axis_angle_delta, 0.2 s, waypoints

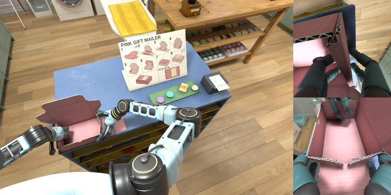R 423 -74 828, 0 75 -67, 100 1 1, 112, tips 18 -77 124, 19 85 120, -19 72 127, -19 -72 127. L 440 113 825, 41 -6 -91, 14 99 0, 10, tips 25 22 131, 19 -4 129, -19 -2 127, -19 30 134. Base. Camera 26 -212 1627, 53 -17 -83, -27 -96 2

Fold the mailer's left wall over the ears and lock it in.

right position: -0.9 -0.2 -0.1; rotation: 0.00 0.03 -1.00 2.0; thumb: 0.0 0.1 0.1; index: 0.0 -0.7 0.4; middle: 0.0 0.0 -0.1; ring: 0.0 0.0 0.0
left position: 0.0 -0.5 0.0; rotation: -0.72 -0.58 -0.38 0.4; gripper: 0.6; thumb: 0.0 -0.2 0.0; index: 0.0 0.2 -0.2; middle: 0.0 0.0 0.0; ring: 0.0 -0.4 -0.1
